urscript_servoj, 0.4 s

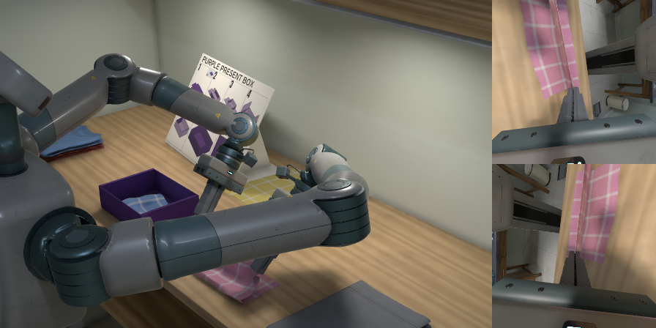R joints 97 30 -105 88 -47 97 -33, 504 -144 861, -64 10 -76, 77 0 -64, 2. L joints 104 22 -115 88 -39 88 -34, 494 83 861, -64 -10 -76, -77 0 64, 2. Torso joints 564. Base. Camera -379 -1306 1754, 54 73 -41, 80 -60 -3
servoj([1.7008, 0.5273, -1.8287, 1.5386, -0.8192, 1.6912, -0.5726]) # right
rq_move(252) # right
servoj([1.8117, 0.3901, -2.0075, 1.5426, -0.6785, 1.5293, -0.5977]) # left
rq_move(251) # left
set_torso([0.564])
set_base([0.000, 0.000, 0.0000])

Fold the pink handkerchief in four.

servoj([1.6013, 0.4338, -1.8515, 1.2847, -0.8117, 1.7886, -0.7064]) # right
rq_move(255) # right
servoj([1.6908, 0.3084, -2.0216, 1.2915, -0.6598, 1.6531, -0.7154]) # left
rq_move(255) # left
set_torso([0.569])
set_base([0.000, 0.000, -0.0001])
